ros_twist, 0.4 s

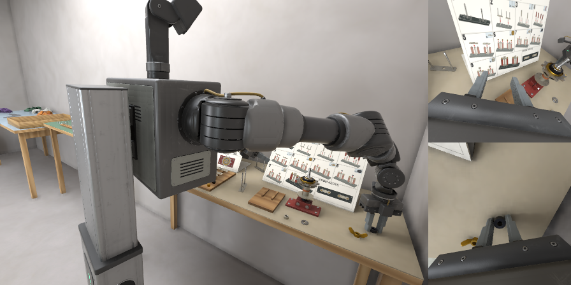R 636 -474 14, -1 0 -100, 63 -78 0, 27. L 574 -23 161, 76 -42 -49, -48 -88 0, 50. Base. Camera -235 -571 488, 64 72 -27, 76 -65 5

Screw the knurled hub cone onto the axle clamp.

right_twist: {linear: {x: 0.000, y: 0.000, z: 0.014}, angular: {x: 0.00, y: 0.00, z: 0.01}}
right_gripper: {position: 0.013}
left_twist: {linear: {x: 0.000, y: 0.000, z: 0.000}, angular: {x: 0.00, y: 0.00, z: 0.00}}
left_gripper: {position: 0.050}
cmd_vel: {linear: {x: 0.000, y: 0.000}, angular: {z: 0.000}}
